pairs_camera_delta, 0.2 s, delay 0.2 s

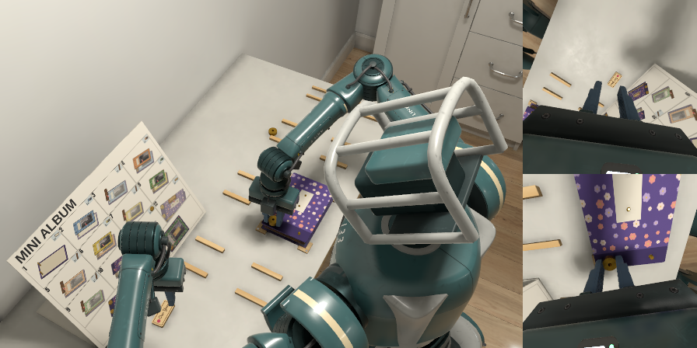R 29 111 1338, 0 64 77, 92 30 -25, 22. L -195 243 1051, 1 64 77, -100 -3 3, 30. Base. Camera 1149, 0 -63 -77

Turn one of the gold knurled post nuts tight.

R: position x=+1 y=+1 z=+1 rotation rx=+0.2 ry=+33.6 rz=+40.8 grip=-22 | L: position x=+0 y=+0 z=+0 | base forward=+0 left=+0 turn_left=+0.0
